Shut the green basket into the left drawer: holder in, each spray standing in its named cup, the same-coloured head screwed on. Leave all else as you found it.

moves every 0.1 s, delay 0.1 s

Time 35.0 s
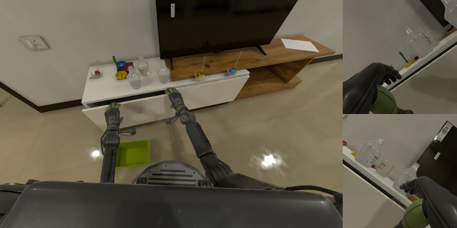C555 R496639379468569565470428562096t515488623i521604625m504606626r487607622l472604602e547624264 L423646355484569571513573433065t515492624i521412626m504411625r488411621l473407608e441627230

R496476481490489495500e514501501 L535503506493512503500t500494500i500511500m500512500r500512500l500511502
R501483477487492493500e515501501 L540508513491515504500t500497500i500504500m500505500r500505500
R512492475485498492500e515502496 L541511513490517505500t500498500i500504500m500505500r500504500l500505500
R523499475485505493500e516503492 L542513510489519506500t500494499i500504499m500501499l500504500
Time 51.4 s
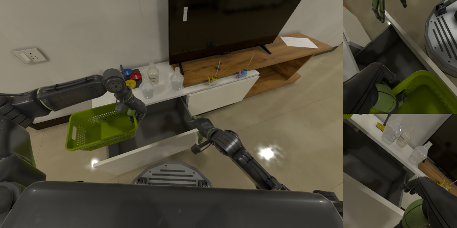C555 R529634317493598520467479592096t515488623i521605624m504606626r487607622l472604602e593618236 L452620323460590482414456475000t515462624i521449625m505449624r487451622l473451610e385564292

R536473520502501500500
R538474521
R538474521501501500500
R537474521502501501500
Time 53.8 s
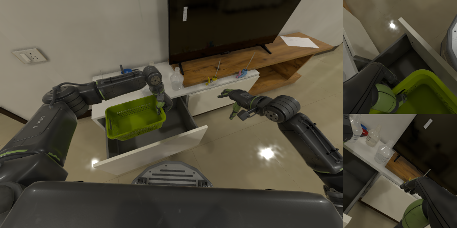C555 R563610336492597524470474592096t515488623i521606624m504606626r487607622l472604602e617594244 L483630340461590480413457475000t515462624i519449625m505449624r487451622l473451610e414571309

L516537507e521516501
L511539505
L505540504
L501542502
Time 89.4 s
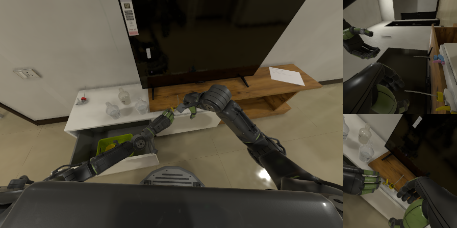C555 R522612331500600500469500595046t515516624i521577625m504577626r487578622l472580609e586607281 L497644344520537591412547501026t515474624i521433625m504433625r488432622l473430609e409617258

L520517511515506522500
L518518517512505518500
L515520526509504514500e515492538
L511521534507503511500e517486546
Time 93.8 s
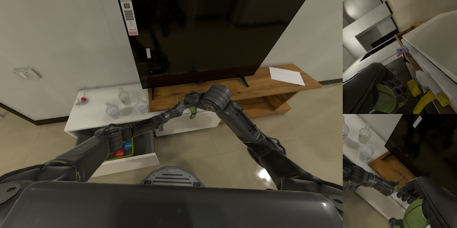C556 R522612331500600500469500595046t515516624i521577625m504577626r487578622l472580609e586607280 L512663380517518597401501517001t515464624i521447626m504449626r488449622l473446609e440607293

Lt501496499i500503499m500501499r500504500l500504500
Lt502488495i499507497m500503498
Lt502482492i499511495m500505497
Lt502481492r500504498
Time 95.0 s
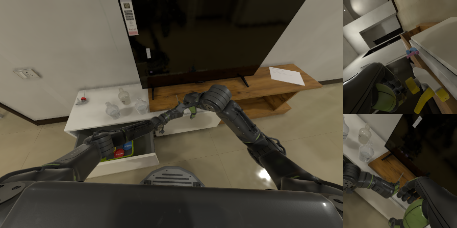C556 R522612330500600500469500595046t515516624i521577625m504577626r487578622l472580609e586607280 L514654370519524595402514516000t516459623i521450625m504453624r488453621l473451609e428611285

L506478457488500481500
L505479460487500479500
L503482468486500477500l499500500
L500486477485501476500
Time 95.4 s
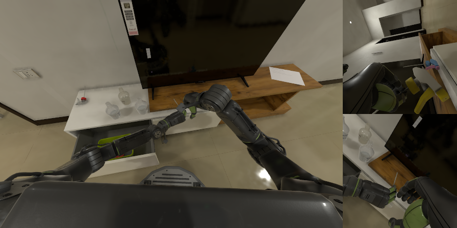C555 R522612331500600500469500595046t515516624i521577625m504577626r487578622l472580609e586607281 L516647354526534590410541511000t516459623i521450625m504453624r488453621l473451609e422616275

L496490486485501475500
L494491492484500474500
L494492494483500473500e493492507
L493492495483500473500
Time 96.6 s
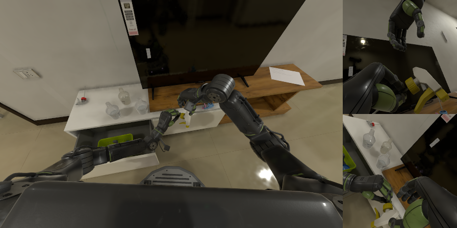C555 R517607332501600500435501576046t515516624i521577625m504577626r487578622l472580609e588603284 L510637343573530561504588452000t516459623i521450625m504453624r487453622l472452609e415614273

R487486503500469501500 L494494494483500473500
R488486503500469500500 L494494494484500473500
R488486504500469500500 L494493494484500473500
R487486504500469501500 L494493493483500473500e500504492
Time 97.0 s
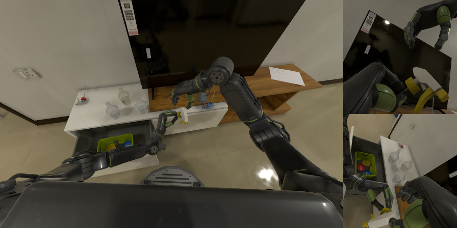C555 R512601334501600500408501539046t515516624i521577625m504577626r487578622l472580609e586596291 L508634341582513556535565433000t515459623i521450625m504453624r487453622l472452609e415616269

R487486503500469501500 L495493493483500474500
R488486503500469500500 L495494493483500474500
R489488503501472500500 L495494493484500475500t500484494m500504498r501502499
R491490502501478500500 L495494494486500477500
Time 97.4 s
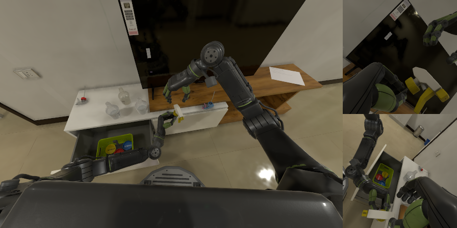C556 R506596335500600499400500493046t515516624i521577625m504577626r487578622l472580609e579589300 L505631338583493555554527421000t515459623i521450625m504453624r487453621l472452609e415618265

R494493501500485500500 L497495495489500482500
R497495501500492500500 L498496496493500488500
R499498500500496500500 L499498498496500494500
hold
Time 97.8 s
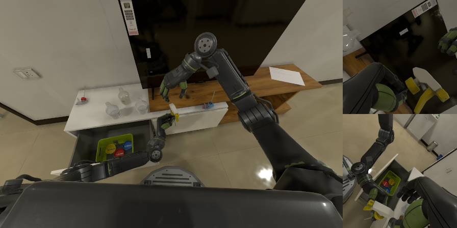C556 R504593336500600500404500474046t515516624i521577625m504577626r487578622l472580609e573584304 L504628336580481557558502418000t515460623i521450625m504454624r488454621l473452609e416620260

hold
L500499499500500500500
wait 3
R500498499
hold
hold
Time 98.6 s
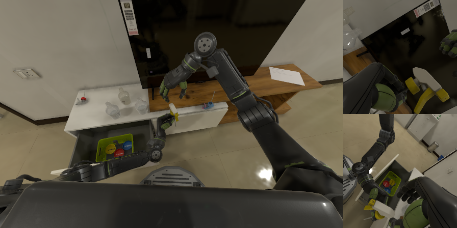C556 R504593336500600500404500473046t515516624i521577625m504577626r487578622l472580609e573584304 L504628336580481557558500418000t515460623i521450625m504454624r488454621l473452609e416620260

hold
R500502499 L500499499500500502500t500484493m501504497r500501500
R500505499500499500500 L499499499500500505500
R500511500500497500500 L498498500501500507500
R499516500500496500500 L498498500501501507500
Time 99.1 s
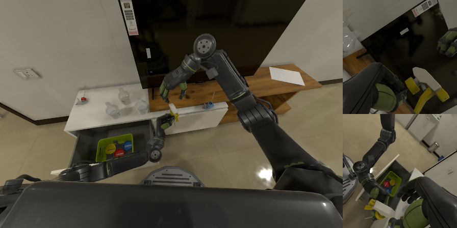C556 R504596336500600499404500471046t515516624i521577625m504577626r487578622l472580609e573585303 L503629336581486557558504419000t515459623i521450625m504454623r488454622l473452609e414619260

R498519499500496500500 L499499500501500505500
R499521499500496500500 L499499500500500504500e497497503
R499520500 L500499499500500502500
R500518500501499500500
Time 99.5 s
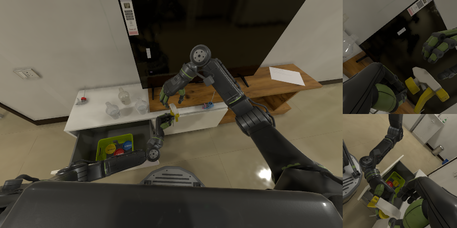C556 R503604336500600499406500466046t515516624i521577625m504577626r487578622l472580609e572588302 L503629336582491556557508418000t515459623i521450625m504454623r488454622l473452609e413619260

R500516499
R500513499
R500509499
R501506500
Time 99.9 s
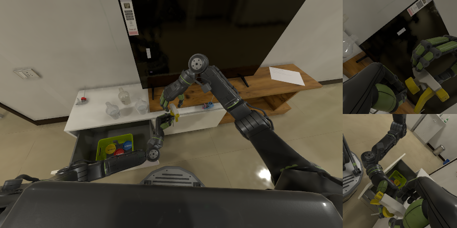C556 R503611336500600500406500466046t515516624i521577625m504577626r487578622l472580609e573591300 L503629336582491556557508418000t515459623i521450625m504454623r488454622l473452609e413618261

R501502500
hold
hold
Rt500506500i500495500m500494500r500495500l500496500
hold
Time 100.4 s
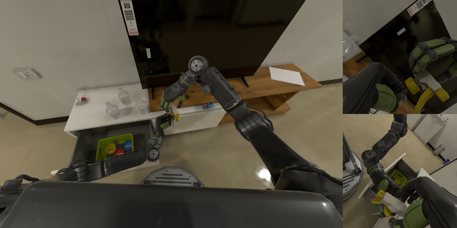C556 R503612336500600500406500466044t515517624i521576625m504576626r487577622l472579609e573592299 L503629336582491556557508418000t515459623i521450625m504454623r488454622l473452609e413618261

Rm500494500r500495500l500496500
Rt500505500i500496500m500494500r500494500l500496500
Rt500504500i500496500m500494500r500494500l500496500 Lt499485494r500502499l500501500
Rt500504500i500496500m500494500r500494500l500496500
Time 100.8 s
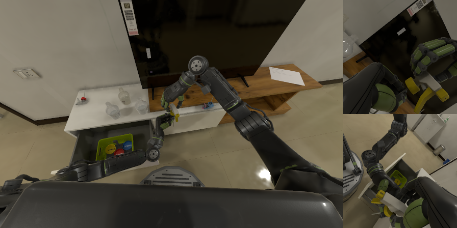C556 R503612336500600500406500466030t515524625i521570625m504568626r487569622l472573609e573592299 L503629336582491556557508418000t515460623i521450625m504454623r488454622l472452609e413618261

Rt500505500i500496500m500494500r500494500l500495500
Rt500505500i500496500m500494500r500494500l500495500
Rt500505500i500496500m500494500r500494500l500495500
Rt500505500i500496500m500494500r500494500l500495500
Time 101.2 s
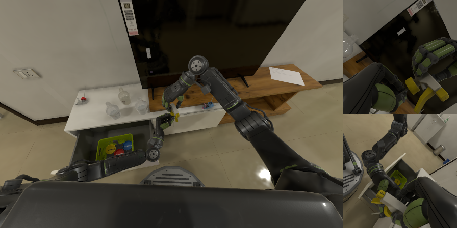C556 R503612336500600500406500466020t515529625i521566625m504562626r487563622l472568609e573592299 L503629336582491556557508418000t515460623i521450625m504454623r487454621l472452609e413618261

Rt500500499i500496500m500499499r500494500l500495500
Rt500500499i500496500r500494500l500494500
Ri500495500r500499499l500494500
Rt500505499i500499499m500498499r500498499l500495500
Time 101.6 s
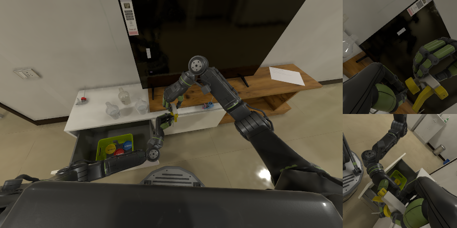C556 R503612336500600500406500466018t515528624i521562625m504560625r487557622l472562609e573592299 L503629336582491556557508418000t515460623i521450625m504454623r487454621l472452609e413618261

Rt501513497i500496498m500496499
Rt501521494i500493497m500494498
Rt501522493i500490497m501494498r501497499
Ri500489497
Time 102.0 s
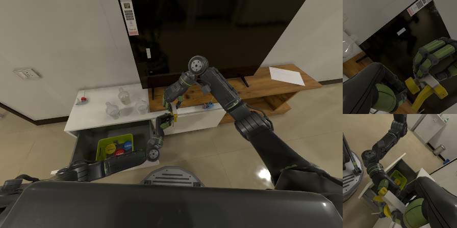C556 R503612336500600500406500466015t516531624i521562625m504559625r487557622l472558609e573592299 L503629336582491556557508418000t515460623i521450625m504454623r487454621l472452609e413618261

Rm501493497r501496499
hold
Ri499489496
hold
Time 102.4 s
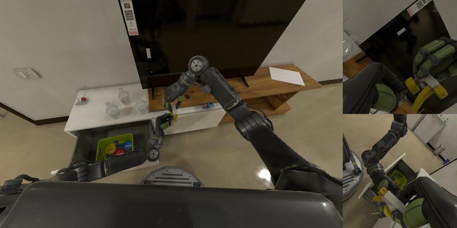C556 R503612336500600500406500466015t516531624i521561625m504559625r488557622l472558609e573592299 L503629336582491556557508418000t515460623i521450625m504454623r487454621l472452609e413618261

hold
Lt500492497i499505498m500502499r500501500
Lt500499500i500501500m500501500r500500501
Lt500502500i500498500m500498500r500498500l500498500
Lt500504500i500495500m500496500r499496500l501498500
Lt500511500i500487499m500487501r499482501l499486500
Lt500524501i500473501m500471502r499470502l499471500
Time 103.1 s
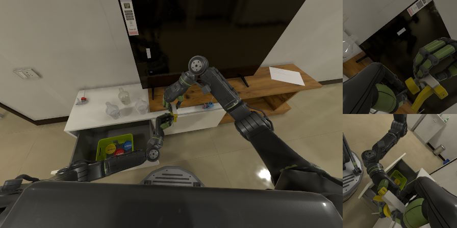C556 R503612336500600500406500466014t516531624i521561625m504559625r488556622l472558609e573592299 L503629336582491556557508418000t515462623i521448625m504452624r487453622l472451609e413618261

Lt500532501i500472501m500469502r499464500l499471502
Lt500537500i500464500m500461500r501465499l500466497
Lt500529499i500470498m500470501r502471499l501471492
Lm500477499r502482499l500480493
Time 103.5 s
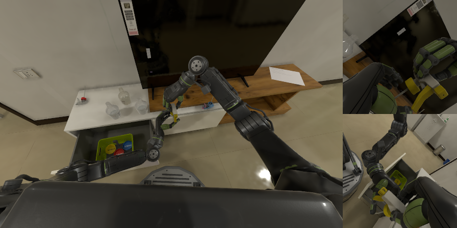C556 R503612336500600500406500466014t516531624i521561625m504559625r488556622l472558609e573592299 L503629336582491556557508418064t515495625i521415627m504417626r486414623l471417611e413618261

Li500491498r501489499l501489495
Lr500495499
Lt500501500
Lt500501500
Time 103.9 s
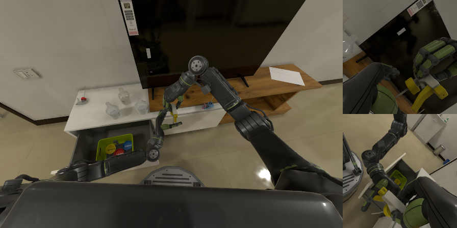C556 R503612336500600500406500466014t516531624i521561625m504559625r488556622l472558609e573592299 L503629336582491556557508418096t515512623i521394624m504394625r487393622l472396602e413618261

hold
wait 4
Rt499520493 L499499499
L495499497
L491500493
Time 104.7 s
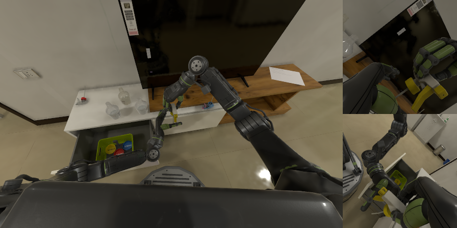C556 R503612336500600500406500466014t516531624i521561625m504559625r488556622l472558609e573592299 L503629336582491556557508418096t515512623i521394624m504394625r487393622l472396603e413618261

L485501489
L478503486499499500500
L471504486499498501500
L465505488498495501500
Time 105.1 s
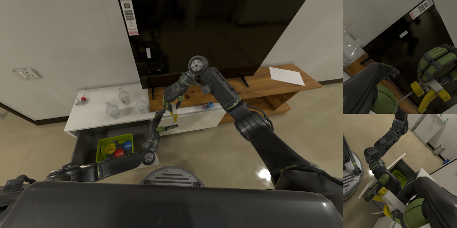C556 R503612336500600500406500466014t516531624i521561625m504559625r488556622l472558609e573592299 L496630332582491557558508419096t515512623i521394624m504394625r487393622l472396603e407616257

R500498499 L460508491496492501500e477487487
R500497499500499500500 L457510495494490502500
R501491500500498500500 L454511497494489503500
R502482500500496500500 L453512498493488503500
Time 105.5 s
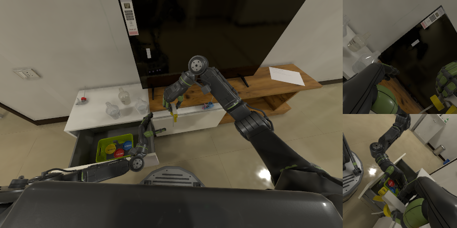C555 R503611336500600500406500465014t516531624i521561625m504559625r488556622l472558609e573591300 L476634328574498567567504426096t515512623i521394624m504394625r487393622l472396603e395609249

R503471500500493500500e502479512 L453512498493487503500
R503462500500491500500e501472515 L454511498494487503500
R504462500500492500500e499473513 L454511499494488503500
R503468500500493500500e500474511 L454512501493488503500
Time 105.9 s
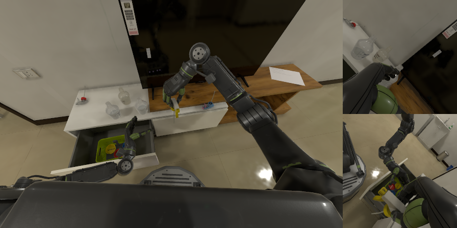C555 R504598336500600500411500455014t516531624i521561625m504559625r488556622l472558609e573581306 L455640328560508580580501440096t515512623i521394624m504394625r487393622l472396603e388603244

R503480500499495500500e502480507 L455513504493489503500
R502490500 L456514508494490503500
L456515512495490503500
R501499499 L457516514495491502500e495493505
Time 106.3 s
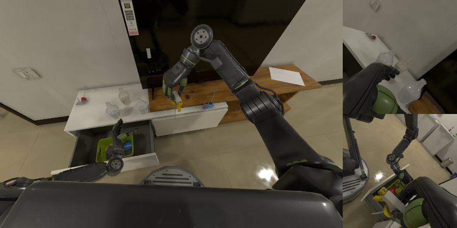C555 R505591336500600500413500450014t516531624i521561625m504559625r488556622l472558609e573575308 L434647331546519587588499453096t515512623i521394624m504394625r487393622l472396603e384598243

L457516517495491502500e496494507
L457516518495491502500e498496507
L457516518495492502500
L457516518495492503500
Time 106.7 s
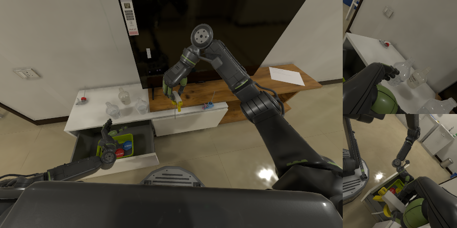C555 R505591336500600499413500450014t516531624i521561625m504559625r488556622l472558609e573576307 L414655338534526590594499466096t515512623i521394624m504394625r487393622l472396603e382596246

L459516516496492503500
L464514514496493502500
L471510512497494501500
Rt498520493m500493497 L481506508498496501500
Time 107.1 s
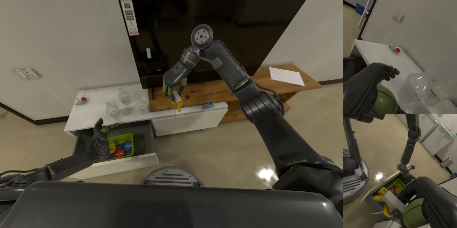C556 R505591336500600499413500450014t516531624i521561625m504559625r488556622l472558609e573576307 L398661345524532592597500475096t515512623i521394624m504394625r487393622l472396603e383597248

L490503504498497501500
hold
hold
hold
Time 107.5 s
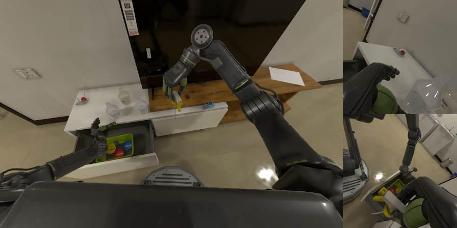C556 R505591336500600499413500450014t516531624i521561625m504559625r488556622l472558609e573576307 L392664347519535592598500479096t515512623i521394624m504394625r487393622l472396603e384598249

hold
hold
L501498500
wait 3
L501500503
L501501507
L502502513
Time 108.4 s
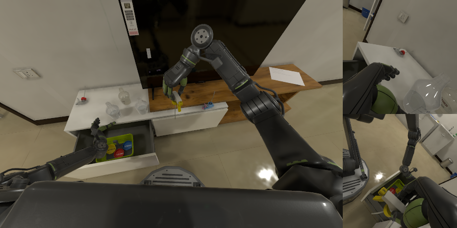C556 R505591336500600499413500450014t516531624i521561625m504559625r488556622l472558609e573576307 L392664348519535592598500479096t515512623i521394624m504394625r487393622l472396603e385599250

L503503518
L504504523e511508516
L505503526e512508519
L505502526
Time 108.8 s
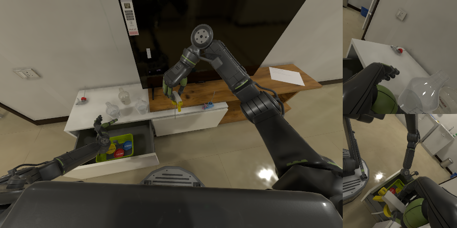C556 R505591336500600499413500450014t516531624i521561625m504559625r488556622l472558609e573576307 L393666355519534592598500479096t515512623i521394624m504394625r487393622l472396603e388602255

L505501524
L506500523
L506500520
L504499517
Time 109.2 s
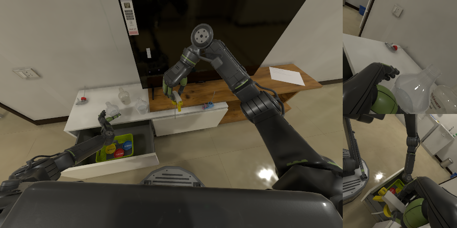C556 R505591336500600499413500450014t516531624i521561625m504559625r488556622l472558609e573575307 L395667366519534592598500479096t515512623i521394624m504394625r487393622l472396603e394605262

L503498513
L502498508
L501499504
L501499502
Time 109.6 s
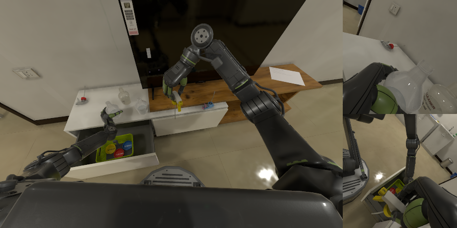C556 R505591336500600499413500450014t516531624i521561625m504559625r488556622l472558609e573575307 L397667372519535592598500479096t515512623i521394624m504394625r487393622l472396603e398606266

hold
hold
Lt500495501i500508501m500505500r500505500l500504502
Li500509501
